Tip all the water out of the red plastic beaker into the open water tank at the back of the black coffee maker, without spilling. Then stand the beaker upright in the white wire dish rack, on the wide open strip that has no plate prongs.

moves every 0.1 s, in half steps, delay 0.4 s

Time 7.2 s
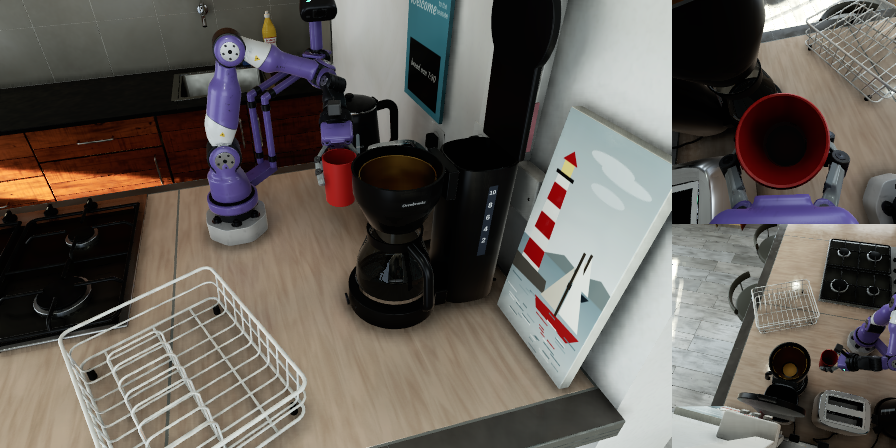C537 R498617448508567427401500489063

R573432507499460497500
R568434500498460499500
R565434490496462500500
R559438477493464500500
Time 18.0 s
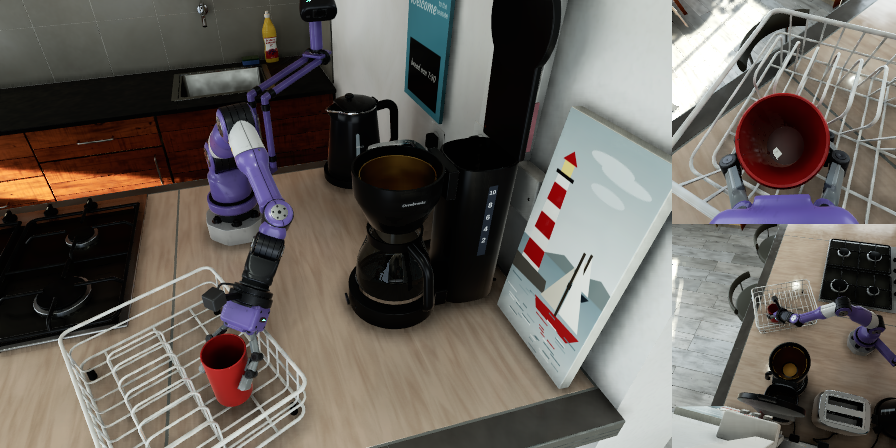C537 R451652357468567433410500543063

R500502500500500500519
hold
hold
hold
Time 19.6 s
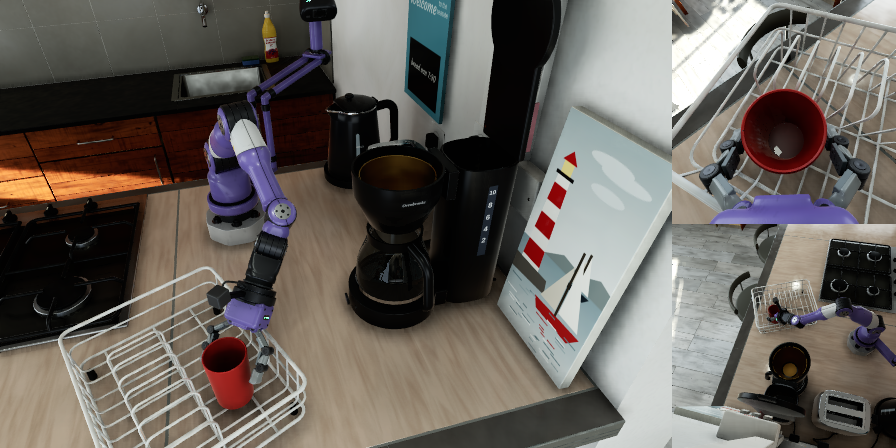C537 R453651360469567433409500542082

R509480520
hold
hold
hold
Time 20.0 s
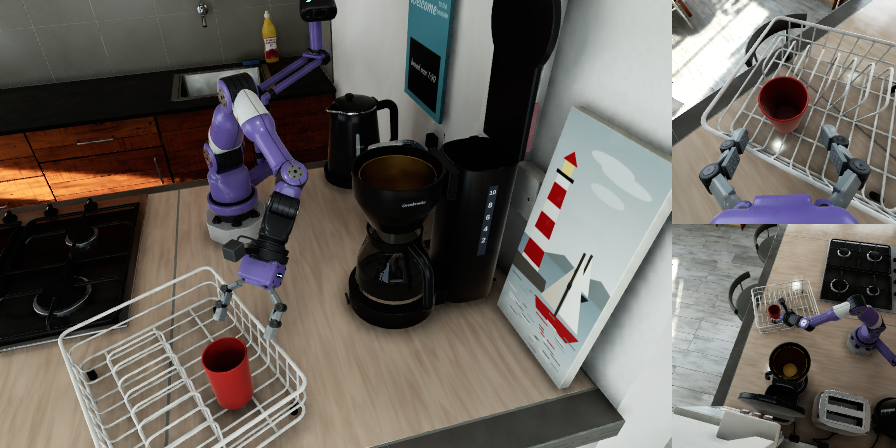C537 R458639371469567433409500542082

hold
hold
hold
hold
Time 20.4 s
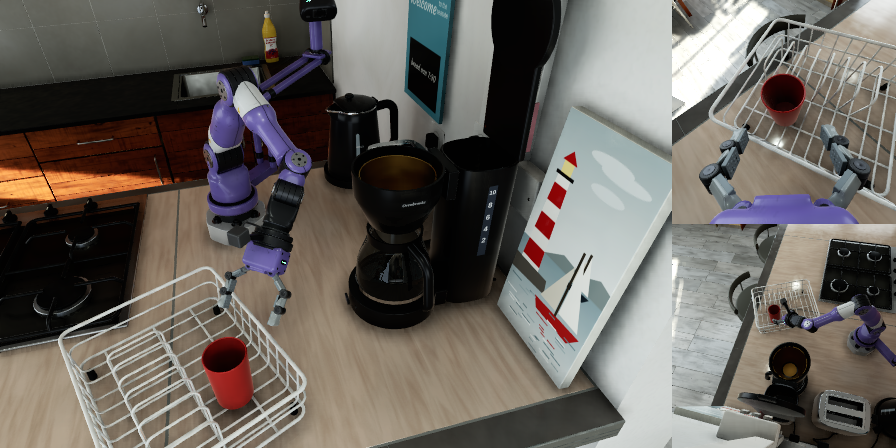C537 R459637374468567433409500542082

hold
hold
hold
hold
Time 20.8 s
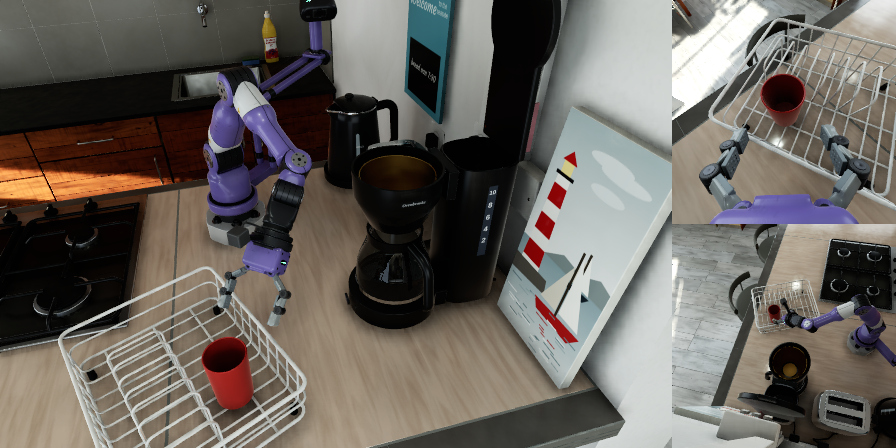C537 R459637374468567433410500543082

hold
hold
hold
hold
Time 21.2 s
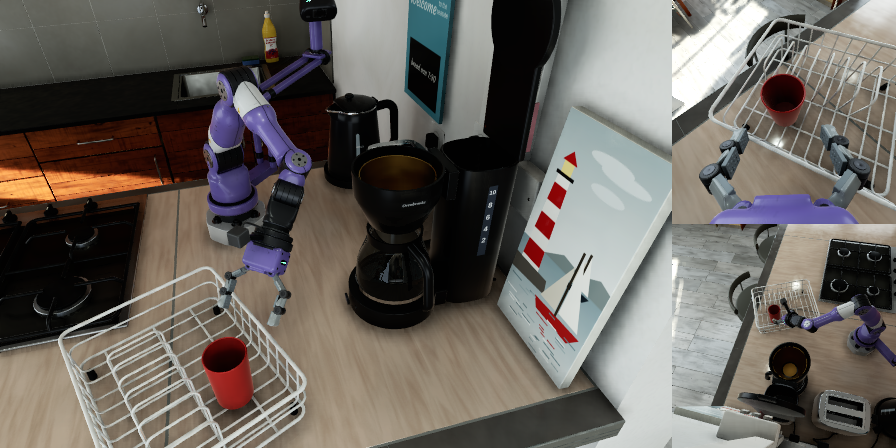C537 R459637374468567433410500543082

hold
hold
hold
hold
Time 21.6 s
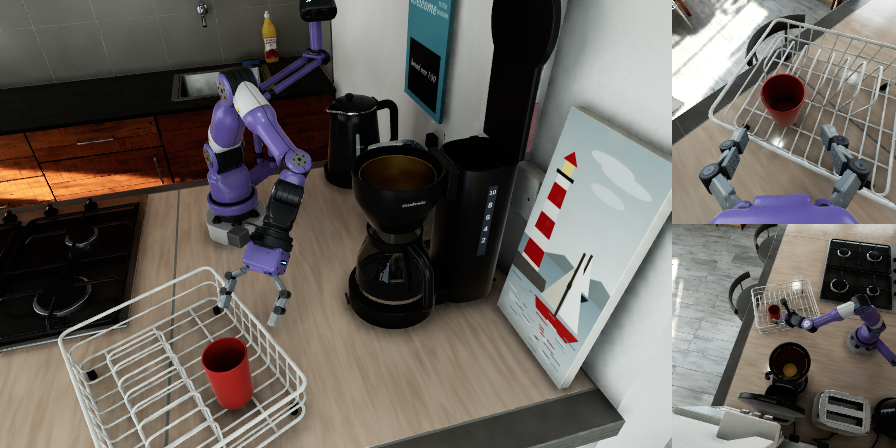C537 R459637374468567433410500543082

done
